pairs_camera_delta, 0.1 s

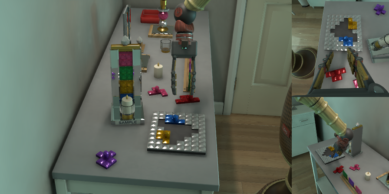R 137 -27 1492, -2 100 3, -100 -2 2, 49. Base. Camera 871, 0 -84 -54

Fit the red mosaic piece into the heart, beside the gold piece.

position x=+19 y=-21 z=+43 rotation rx=+0.7 ry=+1.5 rz=+0.2 grip=+11 | base forward=+0 left=+0 turn_left=+0.0
